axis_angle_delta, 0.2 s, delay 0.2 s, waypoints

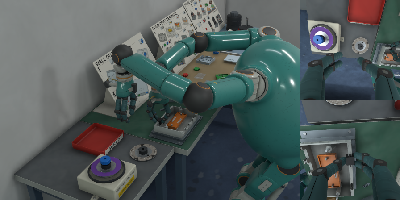R 419 226 52, 0 -1 -100, 100 -6 0, 15, tips 0 -16 145, 12 17 146, -12 17 146. L 427 477 222, 0 0 -100, 0 -100 0, 36, tips 0 27 146, 12 -26 147, -12 -26 147. Base. Camera -175 1494 955, 39 -78 -50, -91 -42 -5

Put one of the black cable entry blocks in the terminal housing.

right position: 0.0 0.0 -0.9; rotation: 0.09 -0.31 0.95 0.4; gripper: 0.1; thumb: 0.0 0.7 -0.3; index: 0.0 -0.6 -0.2; middle: 0.0 -0.6 -0.2
left position: 0.0 0.0 0.0; gripper: 3.5; thumb: 0.0 0.0 -0.1; index: 0.0 0.0 0.0; middle: 0.0 0.0 0.0
base: 0.0 0.0 0.0
